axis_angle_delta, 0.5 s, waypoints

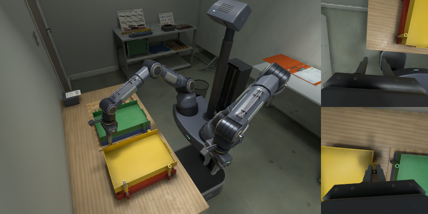R 644 -53 178, 17 3 -98, 17 -99 0, 13. L 302 381 281, 14 0 -99, -1 -100 0, 40. Base. Camera 680 663 977, -34 -68 -65, -90 44 0

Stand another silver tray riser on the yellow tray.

right position: 0.0 0.1 -0.1; rotation: 0.61 -0.41 0.68 0.1; gripper: 0.0
left position: 0.0 0.0 0.0
base: 0.0 0.0 0.0
